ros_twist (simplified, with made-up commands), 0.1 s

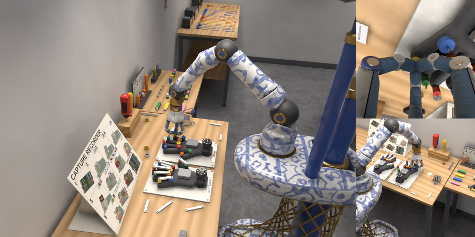R 529 -175 55, 1 -1 -100, 0 100 -1, 0, tips 0 -6 131, 7 4 131, -7 4 131. Base. Camera 289 1164 1013, 14 -83 -54, -98 -18 3

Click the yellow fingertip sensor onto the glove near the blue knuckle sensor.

twist: {linear: {x: 0.000, y: 0.000, z: 0.000}, angular: {x: 0.00, y: 0.00, z: 0.00}}
gripper: {position: 0.003}
thumb: {thumb_x: 0.000, thumb_y: 0.000, thumb_z: 0.000}
index: {index_x: 0.000, index_y: 0.000, index_z: 0.000}
middle: {middle_x: 0.000, middle_y: 0.000, middle_z: 0.000}
cmd_vel: {linear: {x: 0.000, y: 0.000}, angular: {z: 0.00}}
